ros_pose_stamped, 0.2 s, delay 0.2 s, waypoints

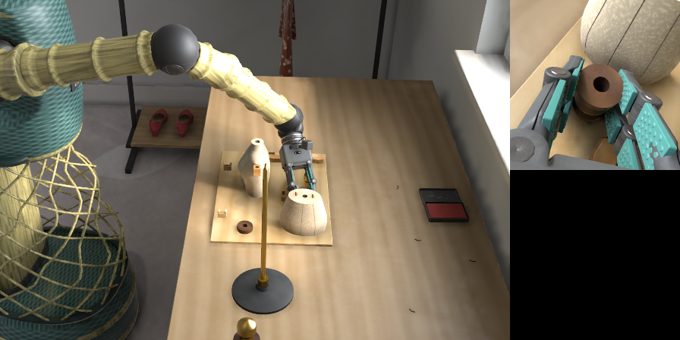R 887 -108 39, 34 -71 -62, -91 -42 -1, 34. Base. Camera 1039 -1628 1220, -15 80 -58, 98 20 1
pose: {position: {x: 0.8868, y: -0.1082, z: 0.0395}, orientation: {x: 0.755, y: -0.488, z: 0.372, w: 0.231}}
gripper: {position: 0.0341}
base: {forward: 0.0000, left: 0.0000, turn_left: 0.000}

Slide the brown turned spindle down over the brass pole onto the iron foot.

pose: {position: {x: 0.8789, y: -0.1256, z: 0.1645}, orientation: {x: 0.753, y: -0.491, z: 0.373, w: 0.229}}
gripper: {position: 0.0253}
base: {forward: 0.0004, left: 0.0000, turn_left: 0.000}
